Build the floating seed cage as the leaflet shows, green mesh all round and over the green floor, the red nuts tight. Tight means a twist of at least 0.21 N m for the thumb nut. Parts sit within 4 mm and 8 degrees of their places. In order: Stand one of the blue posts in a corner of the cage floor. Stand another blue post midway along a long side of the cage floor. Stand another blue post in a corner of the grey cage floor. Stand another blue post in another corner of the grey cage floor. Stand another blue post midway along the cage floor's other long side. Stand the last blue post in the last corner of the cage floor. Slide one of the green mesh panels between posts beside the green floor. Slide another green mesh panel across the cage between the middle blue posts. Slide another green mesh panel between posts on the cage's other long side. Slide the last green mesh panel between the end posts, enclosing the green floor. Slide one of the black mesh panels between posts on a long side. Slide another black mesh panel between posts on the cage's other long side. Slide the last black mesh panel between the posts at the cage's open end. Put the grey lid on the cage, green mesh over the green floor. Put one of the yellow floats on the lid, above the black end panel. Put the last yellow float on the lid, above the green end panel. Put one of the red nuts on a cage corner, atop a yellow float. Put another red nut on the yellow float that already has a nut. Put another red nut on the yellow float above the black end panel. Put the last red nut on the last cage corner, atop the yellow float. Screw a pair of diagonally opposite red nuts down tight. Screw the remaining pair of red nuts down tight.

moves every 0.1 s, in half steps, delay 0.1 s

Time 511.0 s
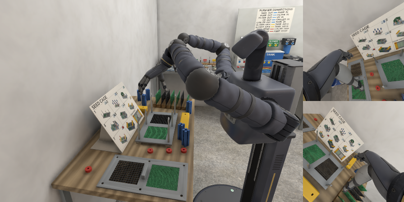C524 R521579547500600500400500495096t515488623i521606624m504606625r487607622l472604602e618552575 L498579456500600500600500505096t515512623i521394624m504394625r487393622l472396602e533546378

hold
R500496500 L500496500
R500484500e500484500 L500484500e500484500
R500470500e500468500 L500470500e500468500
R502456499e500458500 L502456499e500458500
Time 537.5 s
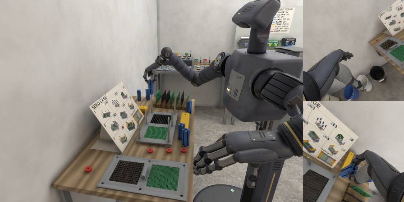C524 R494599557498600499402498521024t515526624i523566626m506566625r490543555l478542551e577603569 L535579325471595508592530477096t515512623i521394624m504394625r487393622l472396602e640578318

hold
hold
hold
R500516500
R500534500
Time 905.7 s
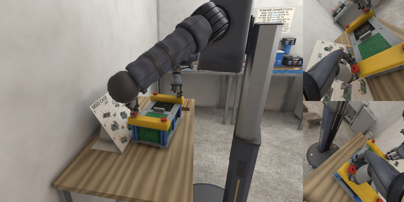C524 R540618539500600500496500400028t515524624i524566626m506568625r490540566l479539560e611546579 L471618475500600500479500402027t515475625i523434626m506434626r490459566l479461559e476546378

Rt500499500m500496500 Lt500497499i500502499m500501499
R501500502500506500500m500498500 L500500500500506500500t501492498i500503498m500502498r500500499l500500499
R500500500502534499500t500505499i499495499l500500499 L499500498500532500500t501487497i499505498m500504498r500500497l500500497
R500500500502564499500t501510498i499493499m500497498r500500497l500500497 L500500500500562500500t501487497m500505498l501500497
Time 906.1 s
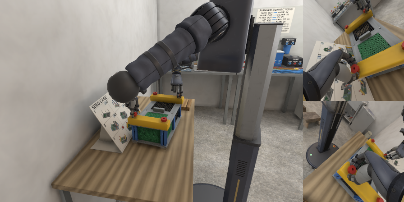C524 R540618539500600500491500400027t515524625i524566625m506566625r490540566l479539560e611546580 L471618475500600500474500403025t515474624i524434625m506435625r490459566l479461559e476546378

R501500502500578500500t501513497i499492499m500495498l501500497 L501498502500576500500i499507498r500500497
R502500504501582502500r500500497 L501498502500580500500r500500497l501499497e479498560
R501500502501584502500i499492498r500500497l501501498 L501498502500582500500
R500502500500582500500l501500498e552492482 L500498500500580500500r500500497l500500498
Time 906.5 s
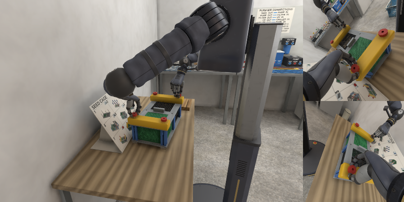C524 R541618539501600500437501423024t515527624i524565626m506566625r490540563l479539557e621539580 L471618475500600500426500433024t515474624i524434625m507435625r490459561l479460555e472546388

R502500499500580500500r500500497l500500498e559528458 L500500500500578500500r500500497l500500498
R501500497501580502500t502510498i498493498r500500497l500500498 L500500500501578502500
R499500498501588502500t503511498l500500498e569580403 L502498499499584503500t500489498r500499497l500499498
R499500498500598500500r500501497l500501498 L500500500498594501500
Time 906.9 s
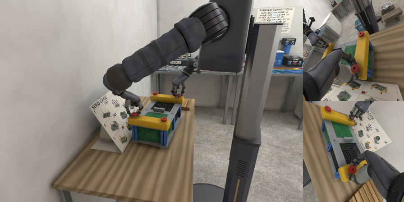C524 R540618539500600500404500472024t514526624i524564625m506566625r490540559l479540554e633542573 L471618475500600501401500486024t516474624i524434625m507435625r490460558l479460553e469546403

R503500501502606499500l500501498 L500500500498600501500e496484588
R503500501502608499500 L500500500500600500500r499499499l500499499
R502500499502608499500r499501499l500501499 L500500500500602500500
R500502500501608497500e444588301 L500500500499604503500e501480554
